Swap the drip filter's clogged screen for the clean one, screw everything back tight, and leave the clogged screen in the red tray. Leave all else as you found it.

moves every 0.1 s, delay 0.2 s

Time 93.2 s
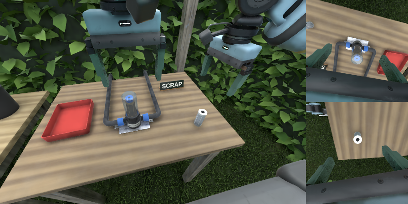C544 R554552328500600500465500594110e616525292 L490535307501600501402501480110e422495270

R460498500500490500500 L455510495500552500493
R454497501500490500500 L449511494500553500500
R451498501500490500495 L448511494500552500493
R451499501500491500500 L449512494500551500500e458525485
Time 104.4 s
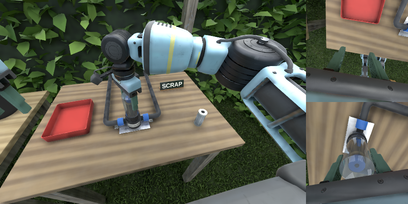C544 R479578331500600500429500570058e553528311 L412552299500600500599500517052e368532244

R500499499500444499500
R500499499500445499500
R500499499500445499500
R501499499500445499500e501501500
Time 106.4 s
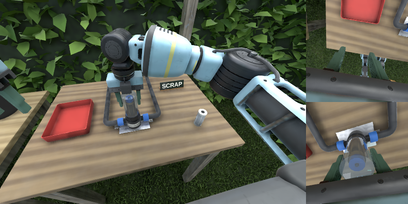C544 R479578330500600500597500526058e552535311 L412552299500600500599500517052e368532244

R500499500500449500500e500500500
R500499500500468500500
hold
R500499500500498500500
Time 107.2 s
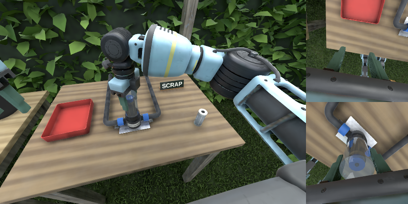C544 R479577330500600500539500592058e552534311 L412552298500600500599500517052e368531244

hold
hold
R500500500500504500500
R500500500500523500500
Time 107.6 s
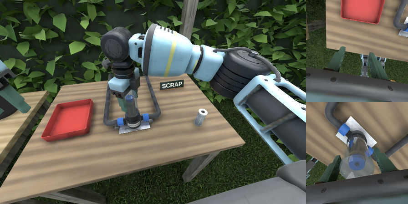C544 R479577330500600500539500592072e552534311 L412552299500600500599500517052e368531244

R500500500500544500500
R500501500500553500500e499498500
R500501500501555500500
R500500500501555500500
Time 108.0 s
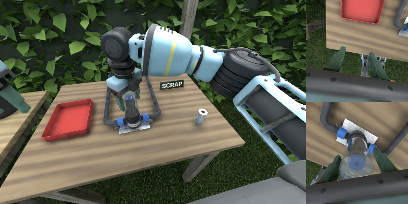C544 R479577330500600500568500573072e552534311 L412552299500600500599500517052e368531244

R500500500500555500500e499498500
R500500500500555500500
R500500500500555500500e502495499
R500499500500555501500
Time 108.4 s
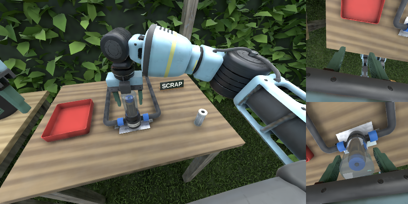C544 R479577330500600500600500499072e552533311 L412552298500600500599500517052e368531244

R500500500500555500500
R500501500500555500500
R500500500500555500500e499497500
R500500500500555500500
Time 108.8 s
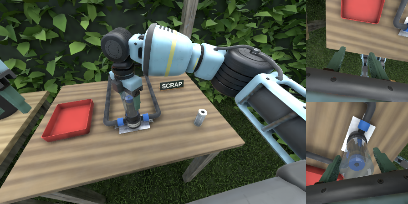C544 R479577331500600500566500425072e552533311 L412552299500600500599500517052e368532244

R500500500500555500500e502495499
R500499500500555500500
R500500500500555500500
R500501500500555500500e500499500
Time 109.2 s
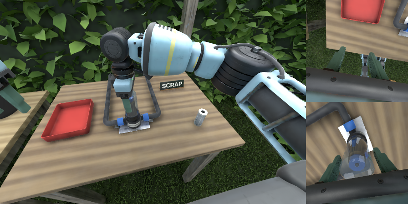C544 R479577330500600500489500401072e552531311 L412552299500600500599500517052e368531244

R500500500501555500500
R500500500501555500500e502494499
R500500500500555501500
R500499500500555501500
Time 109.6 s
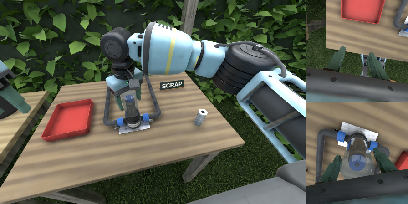C544 R479577331501600500419501441072e553530311 L412552299500600500599500517052e368532244

R500500500500555500500e501495499
R500500500500555500500
R500500500500555500500
R500500500500555500500
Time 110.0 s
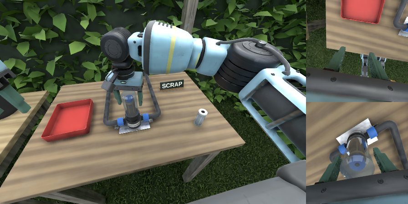C544 R479577330500600500402500521072e553528311 L412552299500600500599500517052e368531244

R500500500500555500500e500495500
R500500500501555500500
R500500500501551500500
R500501499500531500500e501497499
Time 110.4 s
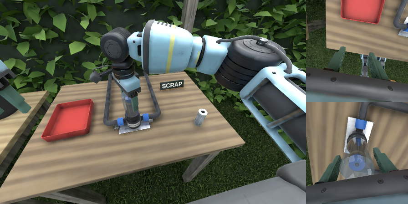C544 R479577331500600500450501586072e553527310 L412552299500600500599500517052e368532244

R500500500500511500500
hold
R500500500500500500460
R500500500500500500460
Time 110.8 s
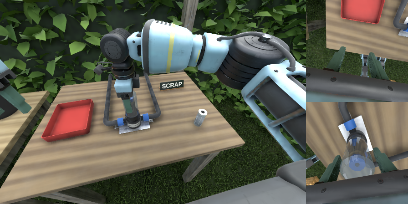C544 R479577331501600500497500600072e553526310 L412552299500600500599500517052e368532244

R500500500500500500460
R500500500500499500490
R500500500500496500490
R500500500500477500490
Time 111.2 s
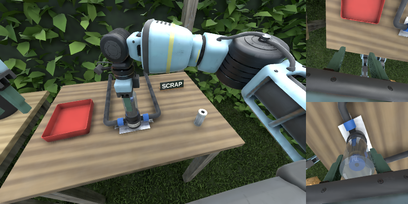C544 R479577331501600500497500600058e553526310 L412553299500600500599500517052e368532244

R500500500500456500500
R500500500499447500500e501503501
R500499500499445500500
R500499499499445500500
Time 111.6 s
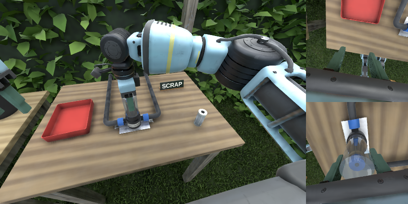C544 R479577331500600500463500593058e553527310 L412553299500600500599500517052e368532244

R500499499499445500500e499504501
R500499499499445499500
R500499499499445499500e499503500
R500499499499445499500
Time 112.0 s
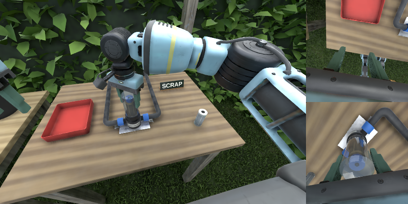C544 R479577330500600501406500535058e553528311 L412552298500600500599500517052e368531244

R501499499500445499500e500501500
R501499500500445499500
R501499500500445499500
R501499500500445499500e499502500
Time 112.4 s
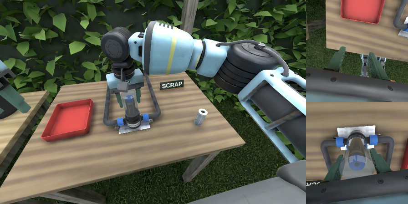C544 R479577330499600500411499454058e553530311 L412552299500600500599500517052e368531244

R501499500500445499500
R501499500500445499500
R501499500501445499500e498500500
R501499500501445499500
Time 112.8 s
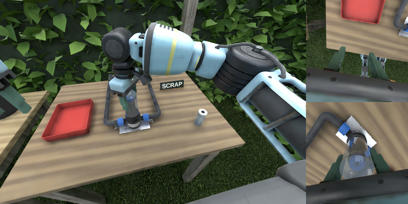C544 R479577331499600500474499403058e553532311 L412553299500600500599500517052e368532244

R501499500501445499500
R501499500501445499500e498500500
R500499500501445499500
R500499500501444499500
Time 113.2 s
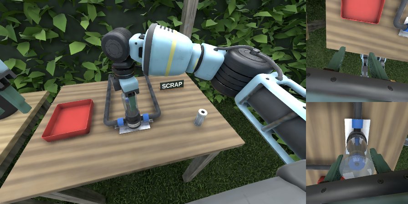C544 R479577330499600499554499416058e553533311 L412553299500600500599500517052e368532244

R500499500501444500500e499499500
R500499500501445500500
R500499500501445500500
R500499500501445500500e500500500
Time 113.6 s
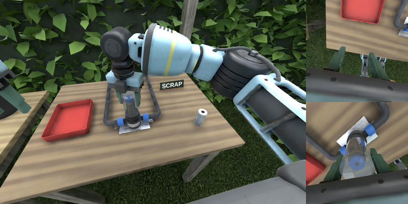C544 R479577330500600499599500484058e552533311 L412552299500600500599500517052e368531244

R500499500501445500500
R500499500501445500500
R500499500501449501500
R500499500500468501500e502497500
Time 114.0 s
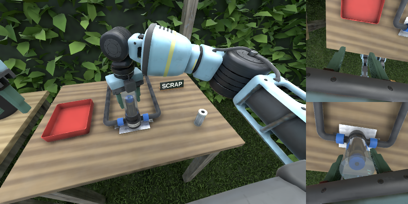C544 R479577330501600499578500562058e552534311 L412552299500600500599500517052e368531244

R500499500500489501500
hold
hold
R500499500500500501514
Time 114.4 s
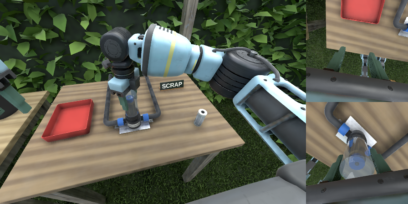C544 R479577331501600500539500592058e552534311 L412553299500600500599500517052e368532244

R500499500500503501500 Le500497498
R500499500500521501500 L500499499
R500499500501540501500
R500499500501549501500
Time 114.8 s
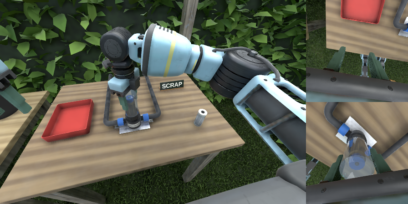C544 R479577331501600500545500589058e552534311 L412553299500600500599500517052e368531244

R500500500500550501500e502497500
R500501500500550500500
R500500500500550500500
R500500500500550500500
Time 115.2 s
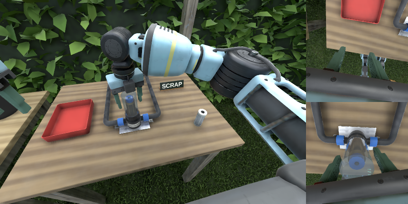C544 R479577331500600500593500537072e552534312 L412552299500600500599500517052e368531244

R500500500500550500500e499497500
R500500500500550500500
R500500500500547500460
R500500500500529500460
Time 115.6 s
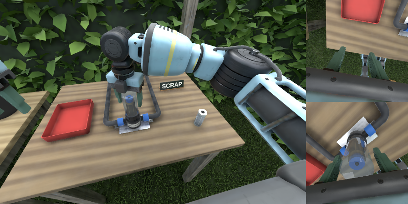C544 R479577331500600500593500463072e552533311 L412552298500600500599500517052e368531244

R500500500500510500460
R500500500500501500460
R500500500500496500490
R500500500500477500490e499498500
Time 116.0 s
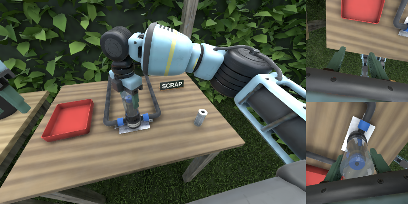C544 R479576331500600500574500433058e552533311 L412552298500600500599500517052e368531244

R500499500500456500490
R500499500500447500500
R500498499500445500500e500500500
R500498499500445500500 L500500500
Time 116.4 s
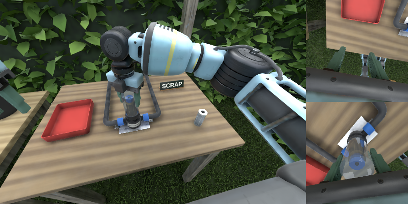C544 R479576331500600500596500471058e552533311 L412552298500600500599500517052e368531244

R500497499500445500500
R500497500500446500500e499499500
R500496500500447500500
R500491500500455500500
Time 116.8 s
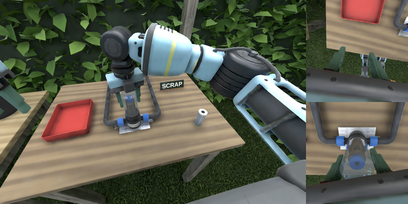C544 R479576330500600500586500551058e552534311 L412552298500600500599500517052e368531244

R500485500500465500500
R500483499500480499500
R501480500
R500471500e498481497
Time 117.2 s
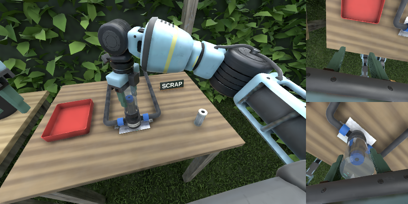C544 R479571330500600500539500592058e551532311 L412552298500600500599500517052e368531244

R500462500
R500458500
R500458500e493469491
R502460502e495469490
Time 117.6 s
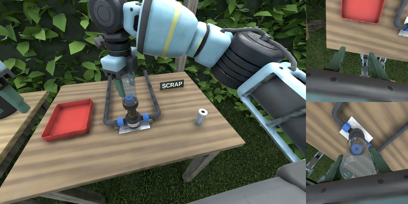C544 R479558330500600500539500592058e550525310 L412552298500600500599500517052e368531244

R505465504500501500500e498476491
R514480510500506500500
R523493516501511500500
R532506522500514500500
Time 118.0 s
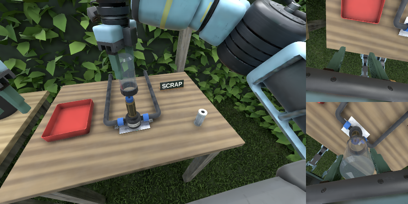C544 R481542332500600500540500591058e548514306 L412552298500600500599500517052e368531244

R538513526500515500500 L502500501500501500500
R541515528500515500500 L508500504500505500500e504494505
R541516528500515500500 L517501509500508500500e508488510
R540515528500515500500e528507502 L530501515500510500500e514479516
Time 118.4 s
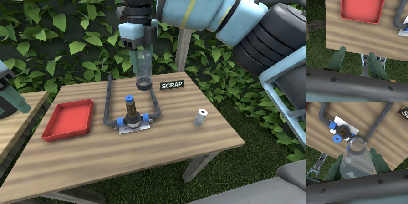C544 R496545341500600500559500581058e558515308 L413552299500600500599500515052e368531244

R540516529500515500500e526507501 L540501519500511500500e521473522
R540516528500515500500e524509501 L546501522500510500500e527472526
R539521526500515500500e523512501 L547502523500510500500e531480530
R533527523501514500500e520514501 L548501524500510500500e534489533
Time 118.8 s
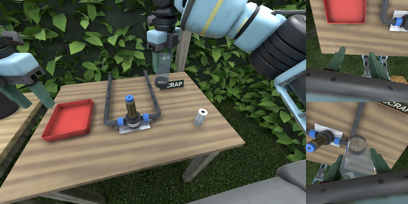C544 R514552354500600500576500565058e570519309 L427553306500600500600500500052e374522251

R527535519501515499500e517517501 L548501524500510500500e536495533
R518540512500515500500e514519501 L548502524501510499500e538497531
R510544507500515500500 L547503523501510499500e539498528
R504545503500514500500 L547502523500510500500e544498527
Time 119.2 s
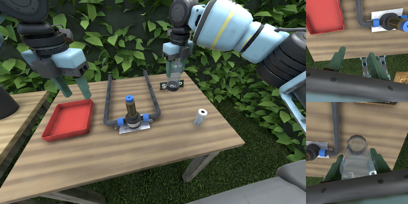C544 R527565363500600500589500546058e579526310 L448553316500600499599500484052e390516265

R501544501501514500500 L548501523500511500500e545498523
R500538499500514500500 L545504522500511500500
R500527499500512501500 L539507519501510499500
R499519500500507501500 L526512512501510499500
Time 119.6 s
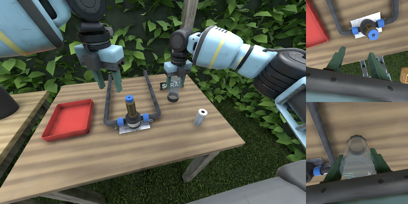C544 R529585364501600500597499525058e583535310 L469554326500600499595500468052e409515276

R499513500 L512514506501509500500
R499506500 L503509502500506500500
hold
L500500500
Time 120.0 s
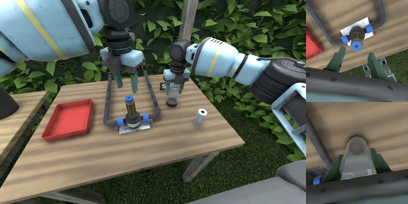C544 R529593364500600500599500516058e584540310 L479560330500600500589500455052e421519282

hold
L500501501
L500506501501504500500
L500512500501509500500
L499518500500511500500e496507501
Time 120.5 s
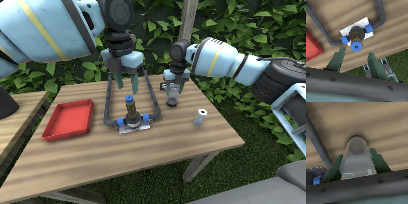C544 R529593364500600500599500516058e584540310 L479560330500600500589500454052e421519282

L499521500499511500500
L499519500500511500500
L500515500500510500500
L500508500500506500500
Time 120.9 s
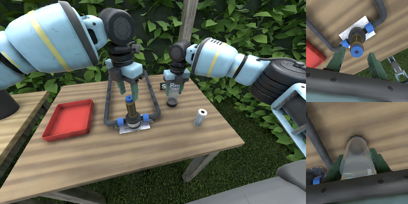C544 R529593364500600500599500516058e584540310 L479568330500600500580500440052e420523282

hold
hold
L500500500500500500460
L500500500500500500460
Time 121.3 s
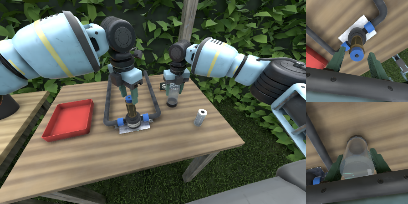C544 R529593364500600500599500516058e584540310 L479571330500600500575500434052e419525283

L500500501500500500460
L500500501500500500471
R500501499500500500527 L500500501500496500500
L500500501500477500500
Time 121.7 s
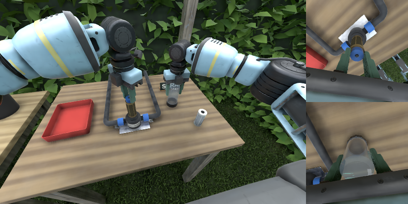C544 R529593364500600500599500516058e584540310 L479571330500600500575500434029e419525283

L500500501500456500500e501494499
L500500500500446500500
L500500500501444500500
R500501501 L501500500501445500500e501493499
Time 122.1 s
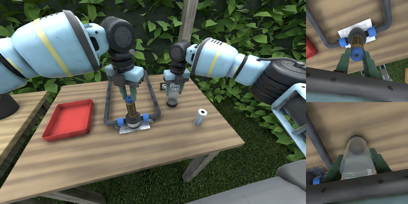C544 R529593364500600500599500516063e584540310 L479571330500600500599500483029e419524282

R500498501500500500505 L501500500500445500500
R500490500 L501500500500445501500e503493499
R500481500 L501500500500445501500
R500470500 L501500500500445501500e502492498
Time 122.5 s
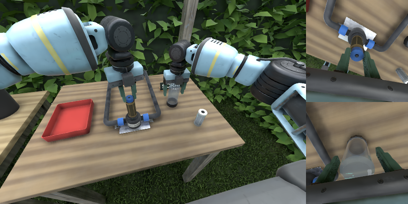C544 R529593364500600500599500516083e584540310 L479571330500600500585500553029e419522282

R500461500500500500496 L501500501500445500500
R501457500 L501500501500445500500e503493499
R503461498500500499497 L501500501500445501500
R509471490 L501500501500445501500e503490497
